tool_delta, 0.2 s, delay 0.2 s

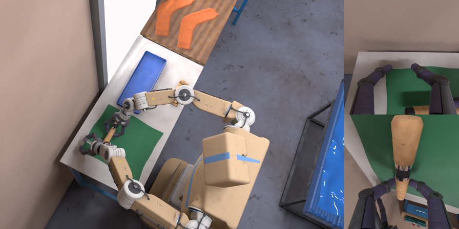R -56 1726 555, -41 84 -36, 87 24 -42, 25, tips 0 -20 145, 0 21 146. L -185 1709 491, -56 74 39, 43 -14 89, 40, tips 0 29 146, 0 -28 147. Base. Camera 1771, 14 92 36, 99 -15 0

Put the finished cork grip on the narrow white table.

R510505514499500499485t500510497i500484495 L500500500500500500501t500499499i500499500 B500500500
